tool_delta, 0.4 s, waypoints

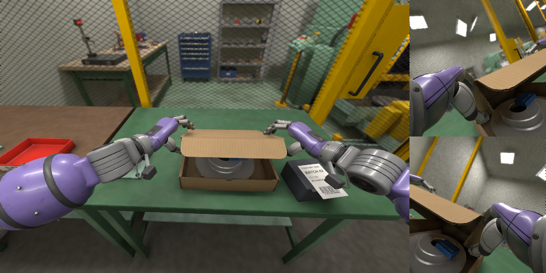R 209 313 360, -47 72 51, -24 -66 71, 47, tips 14 16 125, 21 78 125, 4 78 125, -12 78 122. L -58 310 374, 50 72 48, -28 66 -70, 63, tips 15 -7 125, 21 -85 125, 4 -85 125, -13 -85 121. Base. Head 0 39. Camera 461, 0 63 78, 100 0 0

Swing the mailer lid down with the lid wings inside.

R499487509498498499485t503502500i500496500m500500500r500500500 L506530447501500500498t501498499i500500500m500500500r500500500 B500500500 E500497
